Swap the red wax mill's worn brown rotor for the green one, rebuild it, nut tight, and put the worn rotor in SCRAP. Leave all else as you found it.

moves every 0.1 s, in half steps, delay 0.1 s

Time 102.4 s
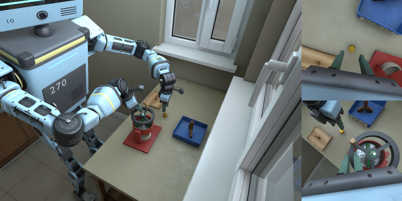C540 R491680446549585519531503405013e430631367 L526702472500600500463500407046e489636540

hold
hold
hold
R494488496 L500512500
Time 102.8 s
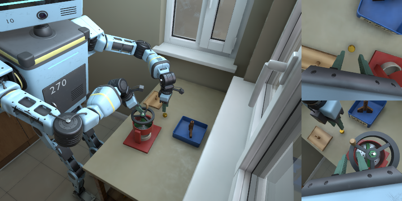C540 R491680446549585519531503405030e430631367 L526702472500600500463500407042e489636540

R483470492 L503532501
R474452485 L503550501
R472444480 L502558499
R482452462 L500554500
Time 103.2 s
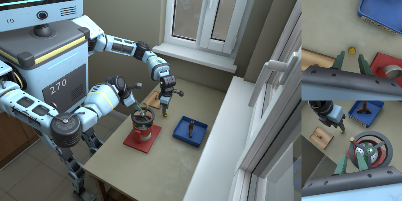C540 R488674445549585519531503405030e429629364 L526708472500600500463500407042e489639539

R500470439 L500542500
R515484419 L500526500
R524490405
R528492399e460484441 L500502500
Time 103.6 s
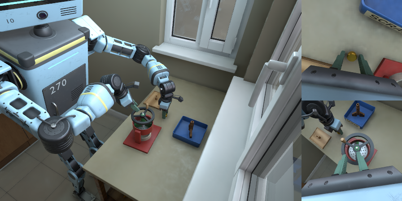C540 R487667433549585519531503405030e424625354 L526717472500600500463500407042e488642537

R528492399
R527492401
R528492399
R528492399
